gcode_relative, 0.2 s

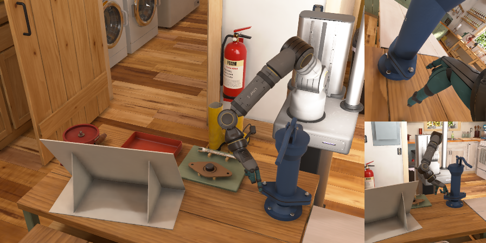R 525 -75 92, -5 18 -98, 74 67 8, 61, tips 13 -11 103, 13 89 104, 5 37 62. Base. Camera 1649 198 1035, -77 -36 -53, -41 91 -2

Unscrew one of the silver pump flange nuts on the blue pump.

G91 G1 X-8.3 Y4.3 Z2.0 A3.6 B3.8 C1.0 S60.7
